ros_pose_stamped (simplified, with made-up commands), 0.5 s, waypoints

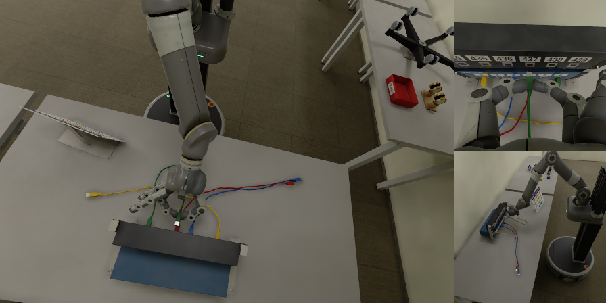R 733 124 149, 72 -7 -69, -10 -100 0, 6, tips 0 -17 158, 30 126 155, 0 13 160, -30 126 155. Base. Camera 801 163 820, -42 12 -90, -11 98 18
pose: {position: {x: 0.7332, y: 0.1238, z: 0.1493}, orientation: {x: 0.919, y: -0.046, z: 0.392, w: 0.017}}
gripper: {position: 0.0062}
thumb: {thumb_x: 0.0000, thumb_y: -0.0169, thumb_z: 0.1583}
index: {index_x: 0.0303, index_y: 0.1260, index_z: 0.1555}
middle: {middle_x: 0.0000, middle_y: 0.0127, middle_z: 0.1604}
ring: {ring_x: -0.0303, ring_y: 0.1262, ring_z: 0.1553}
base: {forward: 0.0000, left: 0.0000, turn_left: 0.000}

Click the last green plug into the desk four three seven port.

pose: {position: {x: 0.7379, y: 0.1230, z: 0.1491}, orientation: {x: 0.918, y: -0.045, z: 0.393, w: 0.018}}
gripper: {position: 0.0000}
thumb: {thumb_x: 0.0000, thumb_y: -0.0007, thumb_z: 0.1481}
index: {index_x: 0.0303, index_y: 0.1263, index_z: 0.1552}
middle: {middle_x: 0.0000, middle_y: -0.0141, middle_z: 0.1420}
ring: {ring_x: -0.0303, ring_y: 0.1259, ring_z: 0.1556}
